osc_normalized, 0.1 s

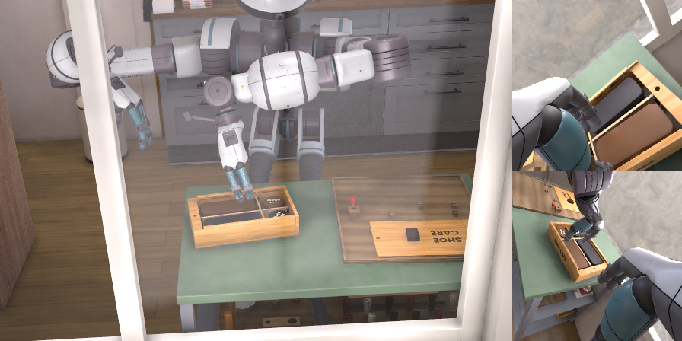R 661 -330 206, 0 0 -100, 58 82 0, 119, tips 21 -14 152, 30 130 154, 6 130 155. L 732 -23 93, -15 16 -98, -93 -35 8, 60, tips 22 -18 153, 30 -98 155, 5 -98 154. Camera 2318 293 1002, -87 -15 -47, -15 99 -4

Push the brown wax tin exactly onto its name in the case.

[0.000, 0.000, 0.000, 0.000, 0.000, 0.000, -1.00, 0.000, 0.000, 0.000, 0.000, 0.000, 0.000, 0.000, 0.000, 0.000, -0.003, -0.005, 0.017, 0.000, 0.000, 0.000, 0.00, 0.000, 0.000, 0.000, 0.000, 0.000, 0.000, 0.000, 0.000, 0.000]
